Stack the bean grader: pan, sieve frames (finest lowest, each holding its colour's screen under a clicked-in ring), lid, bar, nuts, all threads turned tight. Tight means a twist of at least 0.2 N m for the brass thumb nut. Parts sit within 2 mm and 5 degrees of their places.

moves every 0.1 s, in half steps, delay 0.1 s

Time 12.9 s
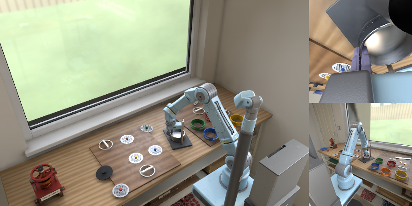C534 R529804596500600500600500504003e574696557

hold
hold
R500500500
R500500500500500500510
R500500500500500500509
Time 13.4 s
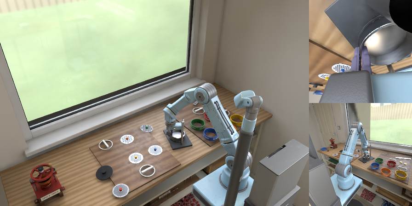C534 R529805596500600500600500504003e573696557

hold
hold
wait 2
R498498499
R496494501
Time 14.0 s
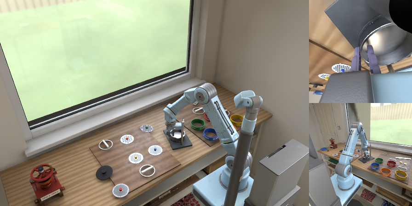C534 R529805596500600500600500504015e573696557

R498476501
R498458499500500500511
R497440497
R488432492500502500500
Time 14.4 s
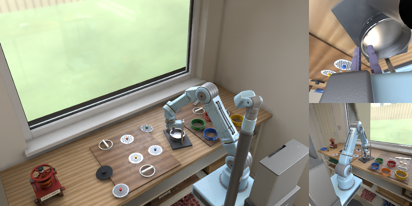C534 R528798596500600500600500504021e575694556

R465452477500504500500
R441480461500506500500
R424500447501508498500
R418504439500510500500
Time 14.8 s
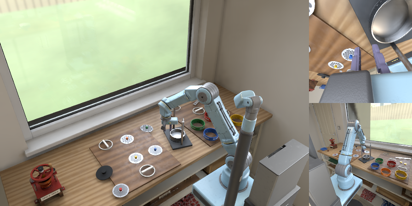C534 R519790590500600500600500500026e574691550

R416508434500512500500
R420508434500512500500
R422508428500510500500e456520474
R426506427500510500500
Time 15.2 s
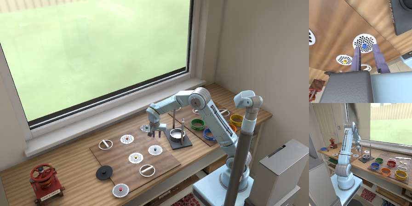C534 R501791575501600500600500492026e563695544

R429508424500510500500
R432508421500510500500
R435506419499510502500
R438506416499512502500
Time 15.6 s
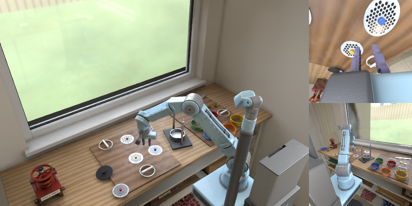C534 R485793559501600500599499484026e553700537

R442508415500512500500
R444508410500510500500
R448506409500510500500
R455506409500512500500
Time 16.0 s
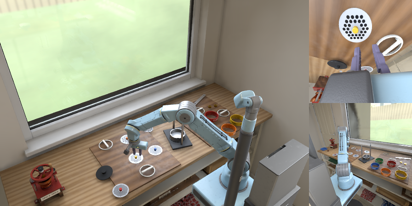C534 R472794539500600500597500476026e545705526

R456508405500510500500
R459508402500510500500
R465506402499510502500
R470506401499510502500
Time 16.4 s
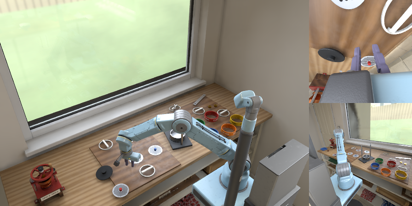C534 R463796518501600500595499468026e538711515

R472508399500510500500
R474508400500510500500
R479510404500510500500
R485512414500508500500
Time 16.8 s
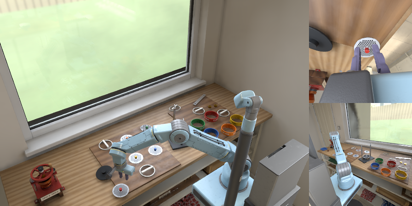C534 R457797497500600500592500460026e534717503

R491518441500506500500
R495522469
R497516489
hold
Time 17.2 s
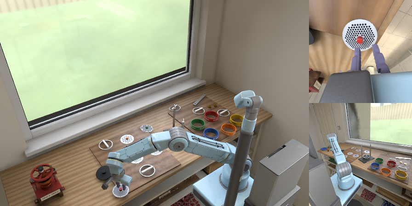C534 R455801485501600500590500457026e531722495

hold
hold
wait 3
R495508509
R492516519
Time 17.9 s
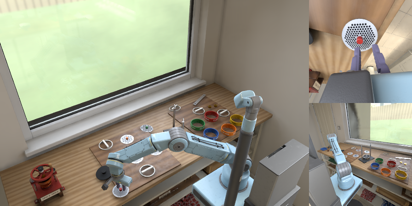C534 R455801485500600500590500457026e531723495

R493522517
R495520509
R497524503
R499524502499502502474
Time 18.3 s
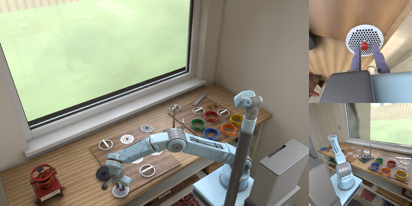C534 R453806488500600500590500457026e529725496

R502514499
R505504497500500500500
R505500497
hold
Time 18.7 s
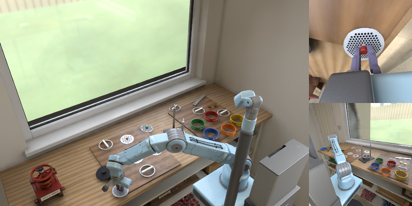C534 R454809488500600500590500456015e529726496

hold
hold
hold
hold
R500478500
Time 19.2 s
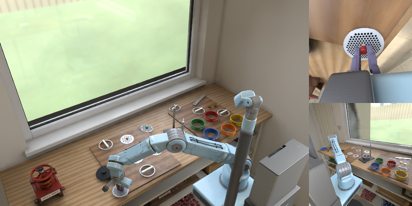C534 R454809488500600500590500456014e529726496

R503454503e512478510
R518438518e523456520
R533436537
R550440555
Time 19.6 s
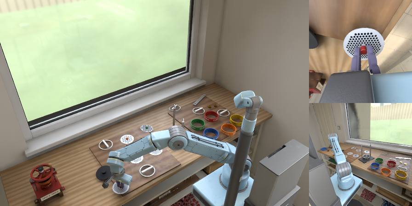C534 R456801490500600500590500456014e532721498

R563450567
R568454573
R568454573
R568454573
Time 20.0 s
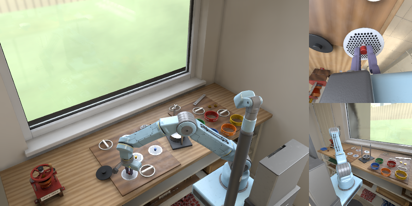C534 R468789503500600500590500457014e544704505

R568454573
R569452574
R568454573
R568454573
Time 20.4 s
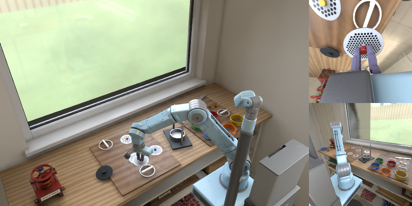C534 R483779519500600500590500456014e557692513

R568454573
R568452573
R566454572
R568454573
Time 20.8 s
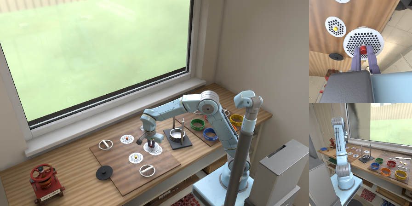C534 R498768535500600500590500457014e571683518

R568454573
R566454572
R566454572
R568454573
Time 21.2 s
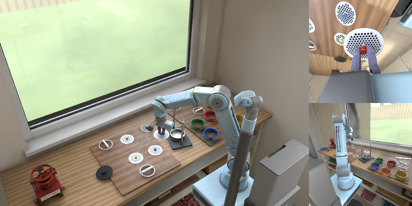C534 R513758551500600500590500456014e584678521

R568456573500500500500
R567462575
R569470576
R572484579
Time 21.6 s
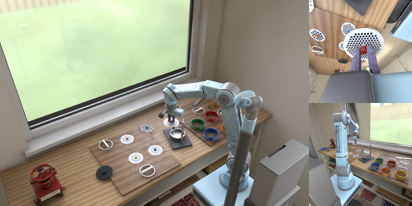C534 R529749567500600500590500457014e594675522

R572496579
R573500581
R573502581
R572512579
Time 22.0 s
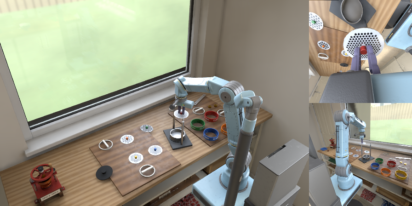C534 R545747584500600500590500457014e598675525

R570524578500500500500
R567538575
R566550571
R564556570
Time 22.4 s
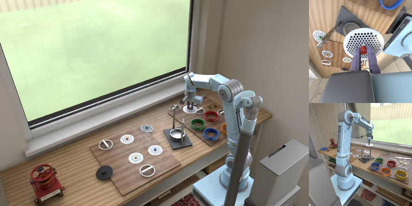C534 R561752601500600500590500457014e598676532

R563556567
R563556567
R563554567
R564554570
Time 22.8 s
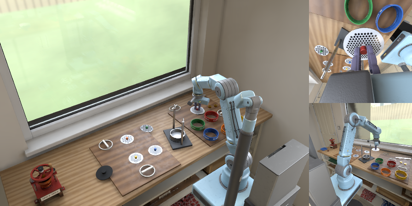C534 R575764616500600500590500457014e596680544

R562556569
R562556569
R562554569
R564556570
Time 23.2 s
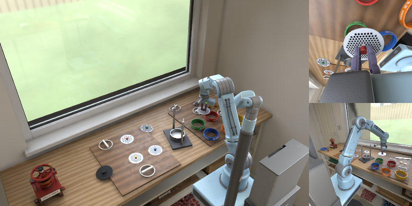C534 R589776631500600500590500457014e596688559

R562556569
R558554564
R552554556
R534544538
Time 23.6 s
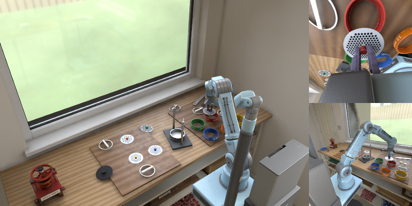C534 R603789646500600499590499457014e600698575

R519532520
R506516508
hold
hold
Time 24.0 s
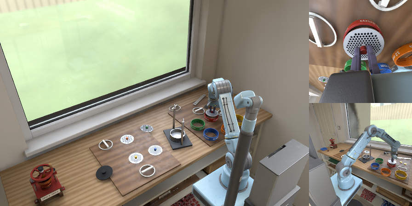C534 R608796652500600500590500457014e602704581

hold
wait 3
R499512498
R497526495
R499536498
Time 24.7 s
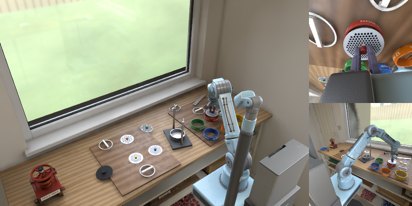C534 R608797651500600500590500457014e602704581

R499536498
R500530500
R500522500
R500514500
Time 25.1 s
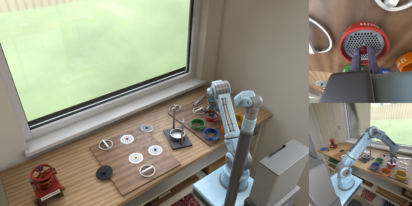C534 R608805651500600500590500457014e602707584

hold
hold
R499500502
R499498502499500502511
hold
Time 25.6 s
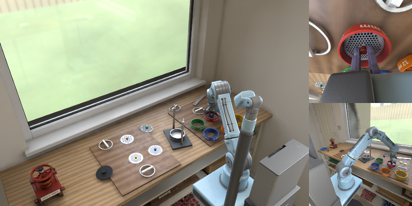C534 R608806651500600500590500457014e601708585

hold
hold
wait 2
R498498499
R498494501
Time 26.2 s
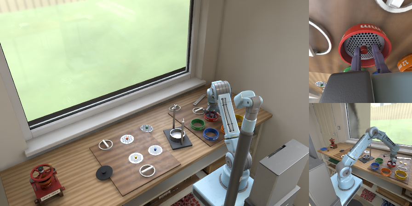C534 R608806651500600500590500457025e602708585

R498478501
R497460503500502500497
R488452513501508498500
R475458526501518498500
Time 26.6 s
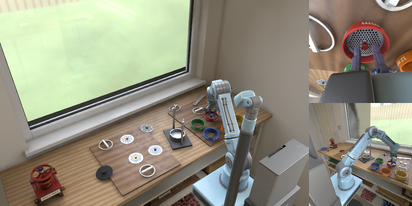C534 R607801652500600500590500456025e602706583

R460476542500526500500
R454492553500534500500
R448502559500536500500
R446504559500536500500
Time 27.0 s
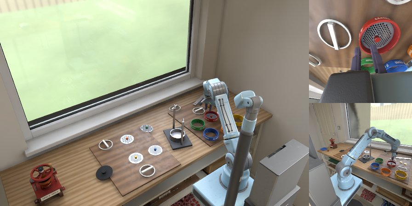C534 R600795660500600500580500440022e596710585

R449512556500536500500
R456522549500532500500
R471526533502520501500
R484526518502512501500
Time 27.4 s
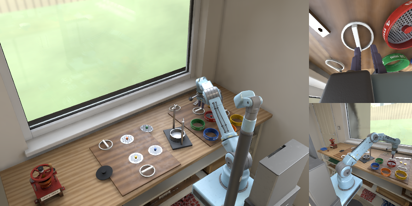C534 R589797672500600499562499421022e591724593

R494516506
hold
hold
R502498501
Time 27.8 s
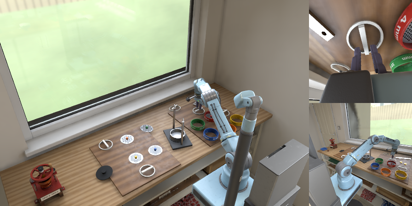C534 R587801674500600500557500418022e589728595

hold
hold
hold
R504510499500498500500
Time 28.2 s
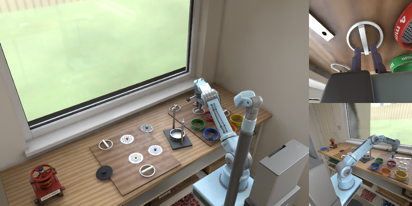C534 R587801674500600500558500418022e590728595

R507518498500496500500
R506520500
R502516501500500500478
R501510498
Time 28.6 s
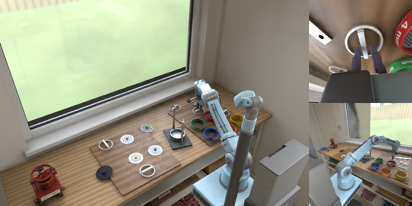C534 R588804674500600500559500419022e590729596

R502504494
hold
hold
hold
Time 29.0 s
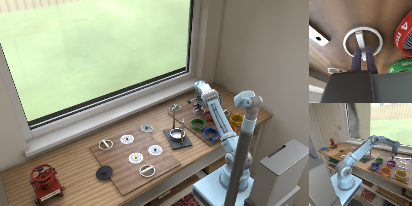C534 R588805674500600500559500419011e590729596

hold
hold
R500480500
R502456499500498500500
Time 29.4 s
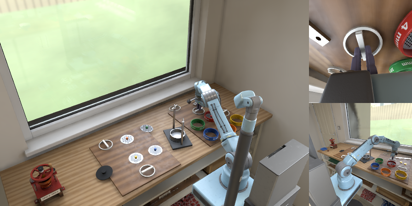C534 R588805674500600500559500419011e590729596

R509438490500492500500
R521436479500486500500
R534454464499478502500
R546478451500470500500
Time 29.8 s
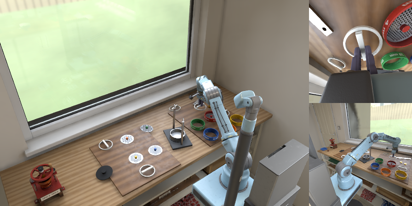C534 R591792670500600501565500424011e592721592

R551494444498466499500
R552498441498464499500
R551502444500464500500
R544506451500468500500
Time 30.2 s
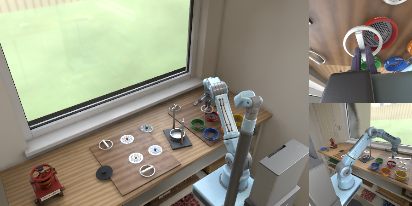C534 R602791658500600500582500443011e598708584

R532514464500478500500
R521518479500488500500
R509514492500494500500
hold
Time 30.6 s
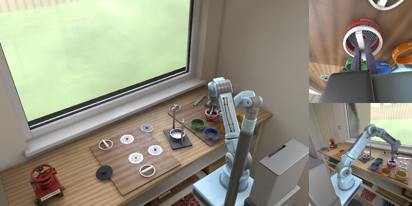C534 R609794651500600500590500456011e603703580

hold
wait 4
R500506500
R499516498
R499526498
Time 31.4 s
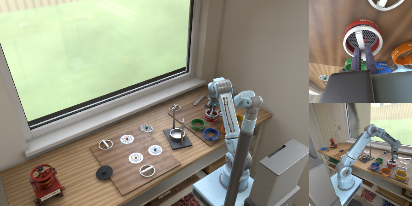C534 R609795651500600500590500456011e603703580

R500530500
R500528500
R500520500
R500510500
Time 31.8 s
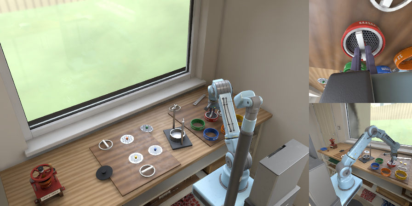C534 R609801651500600500590500456011e602705582

hold
hold
R500510500
R500520500
R500528500
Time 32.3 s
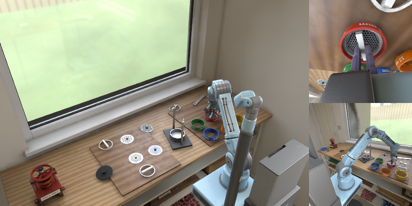C534 R609802651500600500590500456011e602706583

R500536500
R500536500
R500534500
R500524500
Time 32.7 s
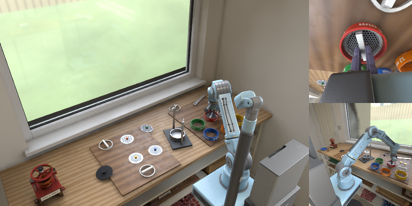C534 R609803651500600501590500456011e602706583

R500510500
R500494500
R500478500
R500468500
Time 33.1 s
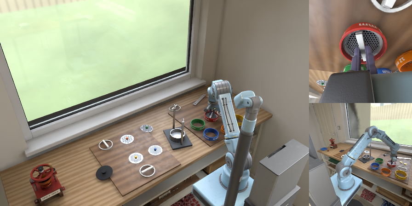C534 R609802651500600500590500456011e602706583

R500474500
R500488500
R500496500
hold
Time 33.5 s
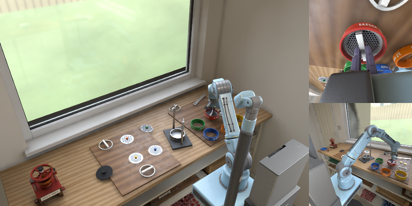C534 R609797651500600500590500456011e602704581

hold
hold
R485488495
R466476489
R443464481
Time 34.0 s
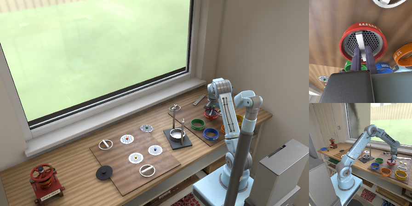C534 R606796651499600500590501456011e602703581

R425460471
R415464463498498499500
R410470458
R414476453
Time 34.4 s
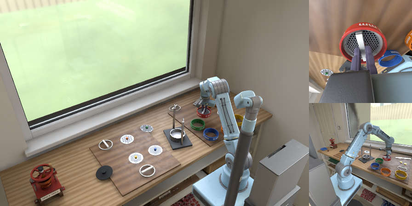C534 R590788644500600500590500457011e595698573

R416476445
R421476442
R425476437
R427476432
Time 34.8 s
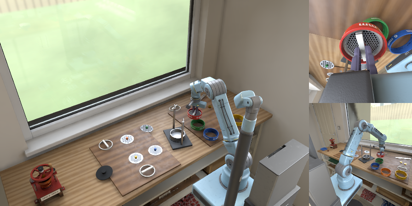C534 R572783632500600500590500457011e588693563

R432476427
R439478425
R444480422
R452492425
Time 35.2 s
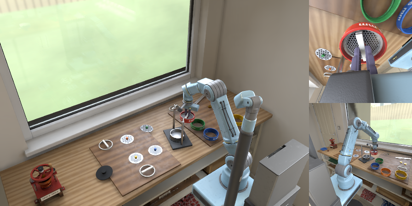C534 R557778616500600500590500457011e584687551

R459510429
R470538443
R479558458
R489554476
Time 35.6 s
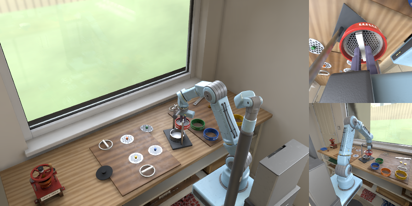C534 R549783602499600500590500457011e582685543

R495534490
R499516496
R500506500501500498500
R500500500
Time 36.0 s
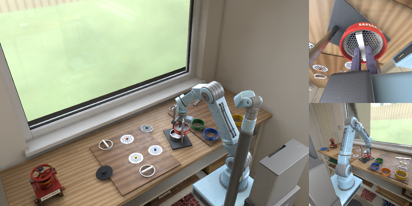C534 R548789600500600500590500457011e579686544

hold
hold
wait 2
R485500493
R470502489
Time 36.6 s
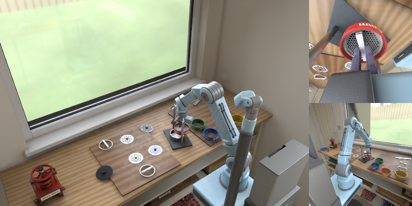C534 R547789600500600500590500457011e579687544

R468504488
R479506494
R489506496
R494508498
